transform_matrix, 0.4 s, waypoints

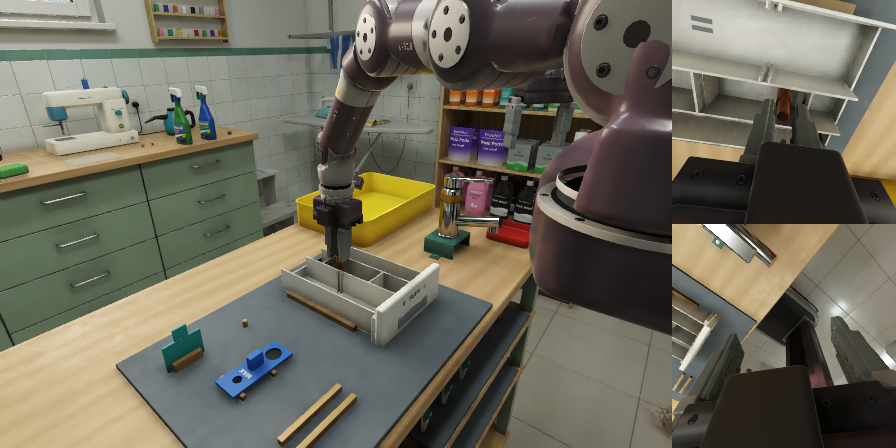R 267 -334 307, 1 0 -100, -65 -76 -1, 94. L 537 -41 89, 0 0 -100, 100 -1 0, 21. Base. Camera 59 506 473, 61 -69 -40, -76 -65 -3
right matrix: 0.759 -0.651 0.010 0.267 -0.651 -0.759 0.002 -0.334 0.006 -0.008 -1.000 0.307; gripper: 0.094
left matrix: 0.008 1.000 0.000 0.537 1.000 -0.008 -0.003 -0.041 -0.003 0.000 -1.000 0.089; gripper: 0.021
base: 0.000 0.000 0.000

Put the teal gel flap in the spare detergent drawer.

right matrix: 0.759 -0.651 0.010 0.267 -0.651 -0.759 0.001 -0.334 0.007 -0.008 -1.000 0.307
left matrix: 0.006 1.000 0.001 0.547 1.000 -0.006 -0.003 0.025 -0.003 0.001 -1.000 0.117; gripper: 0.024
